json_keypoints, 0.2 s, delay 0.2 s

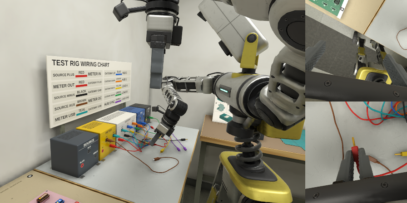R 357 -128 105, 48 -12 -87, -24 -97 0, 11. L 344 242 422, 0 0 -100, 0 -100 0, 110. Base. Camera 329 635 453, 5 -98 -20, -100 -7 6
{"right": {"points": [298.8, -112.9, 209.0, 360.4, -112.6, 104.9, 352.9, -142.5, 104.9]}, "left": {"points": [343.5, 241.5, 542.2, 343.5, 176.6, 422.2, 343.5, 306.6, 422.3]}, "base": [0.0, 0.0, 0.000]}

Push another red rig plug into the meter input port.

{"right": {"points": [369.6, -61.7, 191.8, 429.5, -67.7, 87.5, 424.0, -86.9, 87.4]}, "left": {"points": [343.4, 241.6, 542.7, 343.5, 176.6, 422.7, 343.5, 306.6, 422.7]}}
